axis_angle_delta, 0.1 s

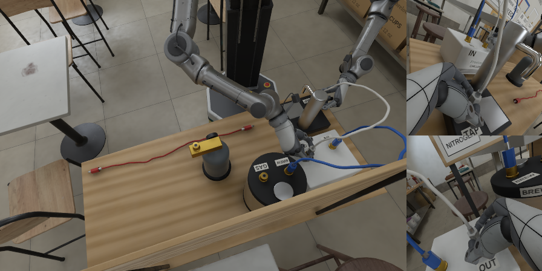R 740 98 166, 19 81 -55, 97 -25 -4, 4, tips 18 37 121, 19 66 122, 7 48 68, -11 46 60. L 481 202 74, -2 -88 -47, -100 1 3, 3, tips 18 -37 121, 19 -65 123, 7 -48 67, -11 -47 60. Base. Camera 1041 -233 917, -46 -5 -88, 5 100 -8

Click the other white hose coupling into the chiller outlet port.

right position: -0.1 0.0 -0.3; rotation: 0.73 0.22 -0.64 0.1; gripper: 0.0; thumb: 0.3 3.0 -1.6; index: 0.6 -2.7 -1.6; middle: 0.0 0.0 0.0; ring: 0.0 0.0 0.0
left position: 0.0 0.0 -0.3; rotation: -0.82 0.42 0.38 0.1; gripper: 0.0; thumb: 0.5 -3.1 -1.6; index: 0.7 2.9 -1.9; middle: 0.0 0.0 0.0; ring: 0.0 0.0 -0.1
base: 0.0 0.0 0.0
